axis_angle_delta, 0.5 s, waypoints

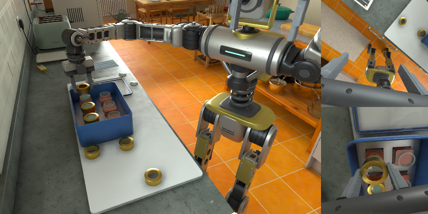R 440 -489 141, 0 0 -100, -96 28 0, 53. L 369 163 480, 0 0 -100, 0 -100 0, 110. Base. Camera 878 343 615, -62 -56 -54, -67 74 -1

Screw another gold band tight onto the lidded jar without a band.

right position: -0.1 0.1 -3.5; rotation: 0.25 0.35 -0.90 0.1; gripper: 4.3
left position: 0.0 0.0 0.0
